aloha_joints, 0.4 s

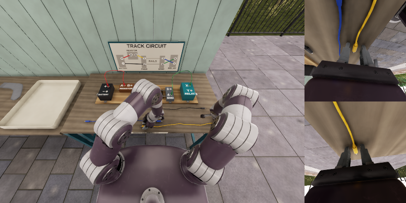R joints 35 32 49 79 -79 20 128, 372 -497 17, 2 -43 -90, 100 5 0, 32. L joints -38 42 27 98 -34 34 163, 341 60 17, -2 42 -91, -100 -5 0, 32. Torso joints 733. Base. Camera 15 -2 780, 59 1 -81, 1 -100 0
[-0.660, 0.735, 0.480, 1.707, -0.601, 0.596, 2.847, 0.34, 0.606, 0.553, 0.863, 1.372, -1.379, 0.353, 2.229, 0.34, 0.733, 0.000, 0.000, 0.000]

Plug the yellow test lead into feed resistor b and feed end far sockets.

[-0.659, 0.736, 0.478, 1.705, -0.599, 0.599, 2.843, 0.00, 0.606, 0.554, 0.862, 1.373, -1.376, 0.353, 2.226, 0.00, 0.733, 0.000, 0.000, 0.000]
